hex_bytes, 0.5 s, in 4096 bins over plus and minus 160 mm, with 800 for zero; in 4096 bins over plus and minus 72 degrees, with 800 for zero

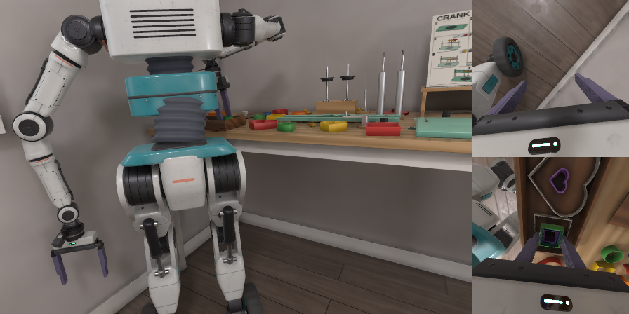R -57 120 1123, 18 98 -13, 56 1 83, 55. L -597 628 807, 0 100 0, -98 0 -20, 128. Base. Camera 988, -2 26 97, 100 7 0

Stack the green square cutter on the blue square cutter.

81880186280080080073C800800800800800800000800800800
